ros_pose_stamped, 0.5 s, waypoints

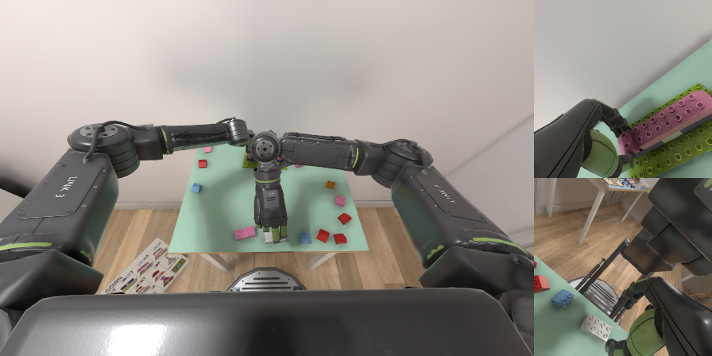R 275 -29 867, 0 -1 -100, -99 -11 0, 54, tips 15 12 125, 24 81 125, 7 82 125, -10 40 66, -22 40 59. L 611 61 800, 1 -1 -100, -100 3 -1, 26, tips 15 -25 124, 24 -66 126, 7 -67 125, -10 -43 56, -22 -42 51. Base. Head -1 55. Camera 96 -1 1346, 57 -1 -82, -2 -100 0
right_pose: {position: {x: 0.2753, y: -0.0289, z: 0.8672}, orientation: {x: 0.744, y: -0.668, z: 0.001, w: 0.004}}
right_gripper: {position: 0.0544}
right_thumb: {thumb_x: 0.0152, thumb_y: 0.0120, thumb_z: 0.1245}
right_index: {index_x: 0.0236, index_y: 0.0813, index_z: 0.1251}
right_middle: {middle_x: 0.0067, middle_y: 0.0815, middle_z: 0.1254}
right_ring: {ring_x: -0.0100, ring_y: 0.0403, ring_z: 0.0657}
right_little: {little_x: -0.0218, little_y: 0.0396, little_z: 0.0593}
left_pose: {position: {x: 0.6107, y: 0.0612, z: 0.7997}, orientation: {x: -0.698, y: 0.716, z: -0.008, w: 0.002}}
left_gripper: {position: 0.0259}
left_thumb: {thumb_x: 0.0148, thumb_y: -0.0252, thumb_z: 0.1242}
left_index: {index_x: 0.0240, index_y: -0.0655, index_z: 0.1257}
left_middle: {middle_x: 0.0068, middle_y: -0.0667, middle_z: 0.1248}
left_ring: {ring_x: -0.0098, ring_y: -0.0429, ring_z: 0.0558}
left_little: {little_x: -0.0218, little_y: -0.0416, little_z: 0.0509}
base: {forward: 0.0000, left: 0.0000, turn_left: 0.000}
head: {pan: -0.016, tilt: 0.960}

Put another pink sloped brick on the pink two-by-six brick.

right_pose: {position: {x: 0.2752, y: -0.0282, z: 0.8672}, orientation: {x: 0.744, y: -0.668, z: 0.001, w: 0.004}}
right_gripper: {position: 0.0549}
right_thumb: {thumb_x: 0.0152, thumb_y: 0.0111, thumb_z: 0.1247}
right_index: {index_x: 0.0236, index_y: 0.0814, index_z: 0.1251}
right_middle: {middle_x: 0.0067, middle_y: 0.0819, middle_z: 0.1252}
right_ring: {ring_x: -0.0100, ring_y: 0.0403, ring_z: 0.0659}
right_little: {little_x: -0.0216, little_y: 0.0396, little_z: 0.0593}
left_pose: {position: {x: 0.6126, y: 0.0570, z: 0.7924}, orientation: {x: -0.697, y: 0.717, z: -0.008, w: 0.003}}
left_gripper: {position: 0.0113}
left_thumb: {thumb_x: 0.0178, thumb_y: -0.0510, thumb_z: 0.1156}
left_index: {index_x: 0.0218, index_y: -0.0507, index_z: 0.1208}
left_middle: {middle_x: 0.0056, middle_y: -0.0561, middle_z: 0.1203}
left_ring: {ring_x: -0.0100, ring_y: -0.0431, ring_z: 0.0557}
left_little: {little_x: -0.0210, little_y: -0.0408, little_z: 0.0516}
base: {forward: -0.0003, left: 0.0003, turn_left: 0.000}
head: {pan: -0.019, tilt: 0.958}
